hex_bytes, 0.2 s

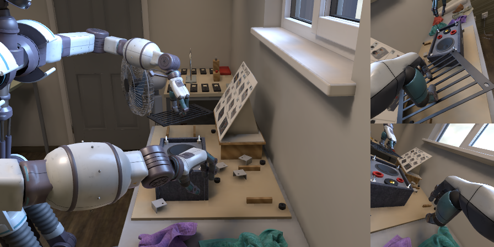R 35 553 925, 32 89 34, 60 -46 65, 40, tips 21 27 153, 33 88 155, 9 88 155. L -40 560 1541, 0 100 1, -54 -1 84, 10, tips 24 -37 134, 26 -79 136, 9 -56 79. Base. Camera 1588, -1 37 93, 100 3 0

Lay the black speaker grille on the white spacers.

800800800800800800A9F8008008008008008008008008008FE67976E80280A650FFF800800800800800800800800800800800800
